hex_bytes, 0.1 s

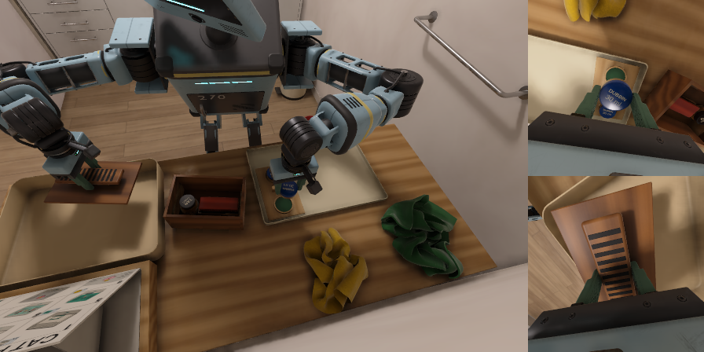R -451 578 357, 1 100 -2, 0 -2 -100, 50. L 93 588 341, 0 100 0, -97 0 -23, 53. Base. Camera 1519, 3 84 54, 100 -4 0

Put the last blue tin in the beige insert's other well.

800800800800800800A3680080080080080080095F7FE804802
